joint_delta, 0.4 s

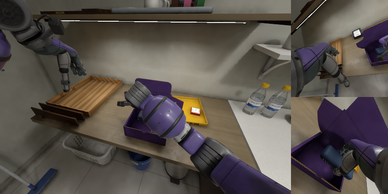R joints 60 5 -48 88 0 -109 49, 528 -49 121, -7 -23 -97, 96 -27 0, 51, tips 15 13 125, 20 79 125, 4 79 126, -12 79 122. L joints 92 51 -46 111 66 -104 47, 471 219 358, 0 0 -100, -100 0 0, 96, tips 15 12 123, 21 -106 124, 4 -106 125, -13 -107 122. Torso joints 528. Base. Camera 107 -3 531, 82 -3 -57, -4 -100 0

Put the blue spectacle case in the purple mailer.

R523452496416475510533485t499519497i500491499m500494499r500497499 L499501500500501501500500 B500500500
